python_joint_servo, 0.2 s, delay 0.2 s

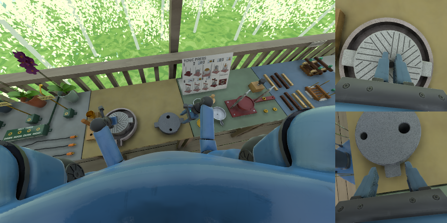R joints 10 -2 105 33 -109 85, 411 -157 842, -4 53 -85, 100 8 0, 58. L joints 23 -12 120 10 -78 161, 445 333 866, 52 4 -85, 7 -100 -1, 15. Torso joints 691. Base. Camera 93 -7 1597, 45 -5 -89, -11 -99 0
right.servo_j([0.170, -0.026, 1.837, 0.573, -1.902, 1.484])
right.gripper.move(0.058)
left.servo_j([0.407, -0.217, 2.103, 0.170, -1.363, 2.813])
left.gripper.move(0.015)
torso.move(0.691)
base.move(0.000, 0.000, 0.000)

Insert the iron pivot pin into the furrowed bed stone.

left.servo_j([0.406, -0.226, 2.055, 0.171, -1.306, 2.804])
left.gripper.move(0.000)
